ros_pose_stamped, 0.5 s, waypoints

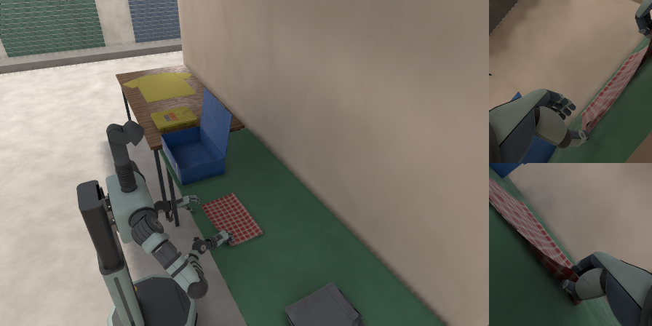R 454 -141 14, 56 12 -82, 80 19 57, 0, tips 13 38 102, 16 50 105, 4 50 104, -11 48 103. L 380 141 41, 75 -10 -65, -64 9 -76, 39, tips 12 -13 105, 18 -65 105, 3 -65 105, -11 -66 102. Base. Camera 18 -1154 1330, 37 71 -59, 89 -45 2
right_pose: {position: {x: 0.4539, y: -0.1411, z: 0.0142}, orientation: {x: 0.593, y: 0.748, z: 0.232, w: 0.188}}
right_gripper: {position: 0.0000}
right_thumb: {thumb_x: 0.0126, thumb_y: 0.0375, thumb_z: 0.1021}
right_index: {index_x: 0.0158, index_y: 0.0498, index_z: 0.1046}
right_middle: {middle_x: 0.0039, middle_y: 0.0499, middle_z: 0.1043}
right_ring: {ring_x: -0.0111, ring_y: 0.0475, ring_z: 0.1032}
left_pose: {position: {x: 0.3799, y: 0.1411, z: 0.0406}, orientation: {x: -0.597, y: 0.685, z: -0.314, w: 0.276}}
left_gripper: {position: 0.0393}
left_thumb: {thumb_x: 0.0123, thumb_y: -0.0132, thumb_z: 0.1046}
left_index: {index_x: 0.0180, index_y: -0.0650, index_z: 0.1054}
left_middle: {middle_x: 0.0030, middle_y: -0.0652, middle_z: 0.1054}
left_ring: {ring_x: -0.0110, ring_y: -0.0657, ring_z: 0.1024}
base: {forward: 0.0000, left: 0.0000, turn_left: 0.000}

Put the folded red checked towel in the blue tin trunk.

right_pose: {position: {x: 0.4576, y: -0.1396, z: 0.0399}, orientation: {x: 0.593, y: 0.748, z: 0.231, w: 0.187}}
right_thumb: {thumb_x: 0.0159, thumb_y: 0.0583, thumb_z: 0.0909}
right_index: {index_x: 0.0164, index_y: 0.0345, index_z: 0.0984}
right_middle: {middle_x: 0.0042, middle_y: 0.0432, middle_z: 0.1011}
right_ring: {ring_x: -0.0106, ring_y: 0.0467, ring_z: 0.1020}
left_pose: {position: {x: 0.3801, y: 0.1411, z: 0.0400}, orientation: {x: -0.595, y: 0.688, z: -0.313, w: 0.272}}
left_gripper: {position: 0.0396}
left_thumb: {thumb_x: 0.0124, thumb_y: -0.0130, thumb_z: 0.1046}
left_index: {index_x: 0.0180, index_y: -0.0651, index_z: 0.1054}
left_middle: {middle_x: 0.0030, middle_y: -0.0653, middle_z: 0.1054}
left_ring: {ring_x: -0.0109, ring_y: -0.0659, ring_z: 0.1024}
base: {forward: 0.0007, left: 0.0000, turn_left: 0.000}
